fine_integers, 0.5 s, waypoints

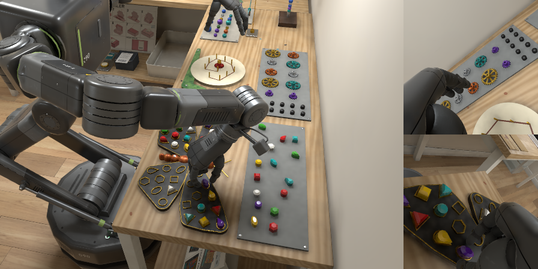R 486 -264 806, 0 0 -100, -83 -56 0, 12, tips 15 28 125, 15 66 125, 7 44 68, -10 40 61, -22 40 55. L 449 231 961, 0 0 -100, -100 0 0, 96, tips 15 12 123, 21 -106 124, 4 -106 125, -13 -107 122, -28 -104 102. Base. Camera 583 -776 1467, -15 71 -69, 98 20 0
48611,-26439,80603,27750,-14711,-27,1153,1498,2844,12491,1485,6615,12536,656,4379,6820,-980,4035,6085,-2188,4032,5512,44865,23105,96108,22204,-22192,-14,9600,1508,1201,12308,2108,-10566,12423,400,-10619,12530,-1251,-10690,12154,-2812,-10438,10222,0,0,0

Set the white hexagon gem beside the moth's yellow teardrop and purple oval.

48621,-26438,80725,27750,-14716,-18,1060,1491,2867,12461,1505,6559,12496,662,4339,7447,-978,3961,6587,-2148,3980,5877,44852,23102,96111,22204,-22193,-13,9600,1508,1201,12308,2108,-10566,12423,400,-10620,12530,-1251,-10690,12154,-2812,-10438,10222,-2,-9,3
